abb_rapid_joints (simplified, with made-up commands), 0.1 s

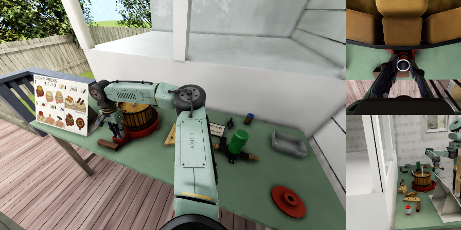R joints -12 105 -96 87 106 -85 98, 547 465 853, 0 0 -100, -1 -100 0, 29. Torso joints 609. Base. Head 22 40. Camera 235 32 1349, 71 29 -64, 38 -93 0
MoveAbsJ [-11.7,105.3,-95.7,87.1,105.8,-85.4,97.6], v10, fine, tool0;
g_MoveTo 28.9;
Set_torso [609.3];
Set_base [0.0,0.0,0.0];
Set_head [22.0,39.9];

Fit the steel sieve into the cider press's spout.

MoveAbsJ [-11.6,105.2,-95.7,87.1,105.7,-85.5,97.1], v10, fine, tool0;
g_MoveTo 44.1;
Set_head [21.9,39.9];
